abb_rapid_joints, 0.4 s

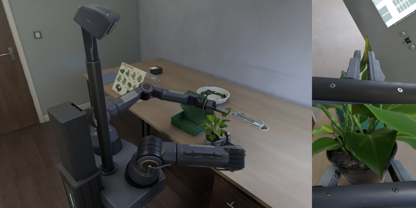R joints 46 79 40 63 21 55 59, 619 -182 36, 32 91 -25, 94 -33 0, 73. L joints -4 83 41 44 31 30 128, 702 -212 218, 33 -93 -18, -59 -35 73, 11. Torso joints 482. Base. Camera -381 -672 848, 63 62 -46, 70 -71 0
T_ROB_R: MoveAbsJ [45.5,78.7,40.1,63.5,20.6,54.9,58.6], vmax, fine, tool0;
T_ROB_R: g_MoveTo 73.4;
T_ROB_L: MoveAbsJ [-4.4,82.8,40.5,43.9,30.5,30.0,128.2], vmax, fine, tool0;
T_ROB_L: g_MoveTo 11.1;
Set_torso [482.5];
Set_base [0.0,0.0,0.0];

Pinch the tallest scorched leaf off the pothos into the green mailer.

T_ROB_R: MoveAbsJ [45.3,78.9,39.9,63.4,20.5,54.8,58.9], vmax, fine, tool0;
T_ROB_R: g_MoveTo 70.0;
T_ROB_L: MoveAbsJ [-4.3,82.4,42.0,43.5,27.1,30.1,131.2], vmax, fine, tool0;
T_ROB_L: g_MoveTo 8.7;
